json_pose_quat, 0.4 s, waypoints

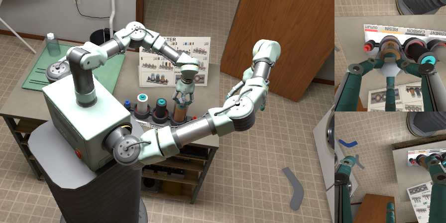R 599 -286 435, 0 0 -100, 0 100 0, 142, tips 0 -82 147, 71 41 147, -71 41 147. L 541 -7 190, 0 1 -100, -93 35 0, 29, tips 0 22 146, 19 -12 146, -20 -11 146. Base. Camera -267 -609 1321, 48 41 -78, 73 -68 9
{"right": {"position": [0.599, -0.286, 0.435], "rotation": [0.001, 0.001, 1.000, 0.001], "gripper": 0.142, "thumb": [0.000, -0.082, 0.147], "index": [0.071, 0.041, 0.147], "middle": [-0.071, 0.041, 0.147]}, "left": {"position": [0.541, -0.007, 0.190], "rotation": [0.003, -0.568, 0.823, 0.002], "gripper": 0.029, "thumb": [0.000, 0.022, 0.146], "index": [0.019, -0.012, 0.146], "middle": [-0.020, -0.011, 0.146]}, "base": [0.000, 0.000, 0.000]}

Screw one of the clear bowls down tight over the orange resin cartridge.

{"left": {"position": [0.542, -0.007, 0.190], "rotation": [0.002, -0.568, 0.823, 0.002], "gripper": 0.039, "thumb": [0.000, 0.028, 0.146], "index": [0.024, -0.014, 0.146], "middle": [-0.025, -0.014, 0.147]}}
